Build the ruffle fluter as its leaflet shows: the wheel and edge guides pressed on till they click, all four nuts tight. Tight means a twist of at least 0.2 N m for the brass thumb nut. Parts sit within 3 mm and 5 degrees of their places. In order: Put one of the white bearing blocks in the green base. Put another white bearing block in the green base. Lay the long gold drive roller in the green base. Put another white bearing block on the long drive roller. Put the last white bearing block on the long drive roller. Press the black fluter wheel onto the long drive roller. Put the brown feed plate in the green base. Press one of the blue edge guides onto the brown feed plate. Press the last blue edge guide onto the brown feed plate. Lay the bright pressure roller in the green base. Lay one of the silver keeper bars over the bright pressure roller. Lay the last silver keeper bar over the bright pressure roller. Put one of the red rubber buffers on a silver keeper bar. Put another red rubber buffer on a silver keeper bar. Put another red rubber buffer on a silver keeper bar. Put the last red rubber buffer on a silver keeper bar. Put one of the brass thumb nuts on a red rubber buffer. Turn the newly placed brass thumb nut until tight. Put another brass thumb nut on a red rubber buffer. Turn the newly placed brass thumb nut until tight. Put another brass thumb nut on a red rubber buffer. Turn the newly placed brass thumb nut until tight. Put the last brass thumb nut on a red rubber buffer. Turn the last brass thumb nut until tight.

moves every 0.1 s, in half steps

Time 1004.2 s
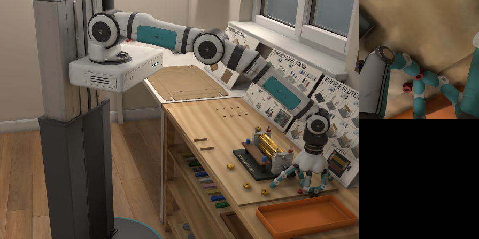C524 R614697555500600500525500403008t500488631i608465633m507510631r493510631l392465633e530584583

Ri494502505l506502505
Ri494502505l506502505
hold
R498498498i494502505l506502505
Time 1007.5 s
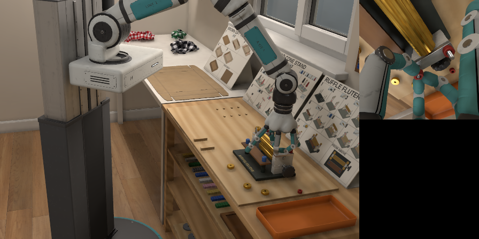C524 R591672576500600500527500404008t500488631i596469643m506510631r492509631l404469643e521536593

R498510498
R498508498t500507495m496495496r505496496
R498508498
R498508498
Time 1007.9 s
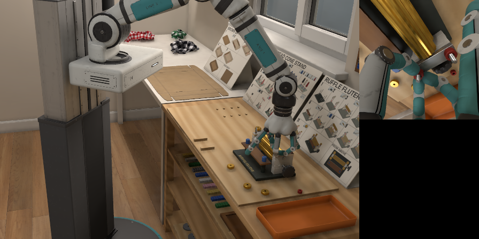C524 R591674576500600500527500404009t500487631i596469643m506510632r493510631l404469643e522537592

R498506498
hold
hold
R498500498
Rt500503498i502500499m498497498r503498498
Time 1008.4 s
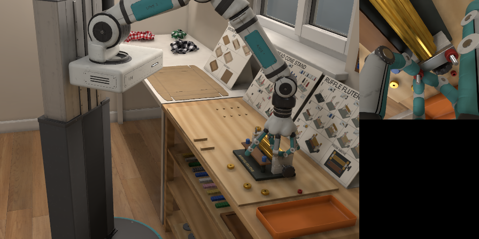C524 R591675576500600500527500404009t500487631i596469643m506510632r492510631l404469643e523538592

R498500498500502500500t500499500i501500500m500499500r500499500
Rm500501500r500501500
R498500500500500500500m500501500r500501500
Rt500500499i499500500m501501500r500501500
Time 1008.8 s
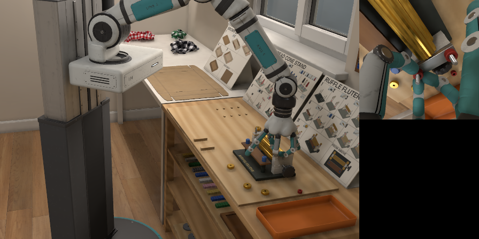C524 R591675576500600500527500404012t500485632i596469642m507511632r491510632l404469643e523538592

R496498498t500499500i502499499m502502500r499502500l498499499
R496488498t500494500i503499498m505506500r497506500l496499497
R498472498t500493500i510497493m505507500r496507500l492497494
R498450500t500495501i512496491m504504501r497505501l491497493
